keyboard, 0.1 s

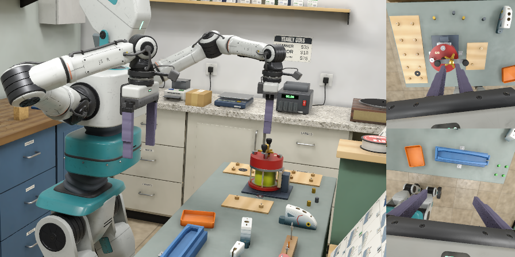R -119 383 1358, 0 100 0, -33 0 -94, 128. L 278 423 1813, 0 100 0, -18 0 -98, 27. Base. Camera 654, 1 23 97, 100 -5 0

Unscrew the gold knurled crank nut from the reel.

L> d1 f3 s1 e2
